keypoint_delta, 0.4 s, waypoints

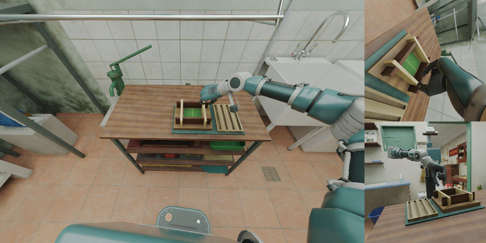R 132 453 497, 8 88 48, -100 5 7, 5, tips 21 29 125, 21 65 125, 5 34 76, -9 33 68, -19 34 61. Base. Camera 594, 0 78 62, 100 0 0

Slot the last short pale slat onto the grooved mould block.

R513443499498499500507499499t500500500i500500500m500500500r500500500l500500500
